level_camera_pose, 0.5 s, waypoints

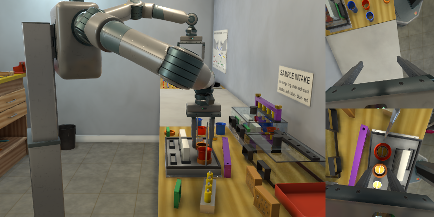R 157 411 1167, 0 100 0, -100 0 -1, 53. L 168 156 1890, 0 100 0, -100 0 6, 128. Base. Camera 483, 0 22 98, 100 0 0
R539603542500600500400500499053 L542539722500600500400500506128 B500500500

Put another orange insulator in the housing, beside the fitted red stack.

R539610542500600500400500499043
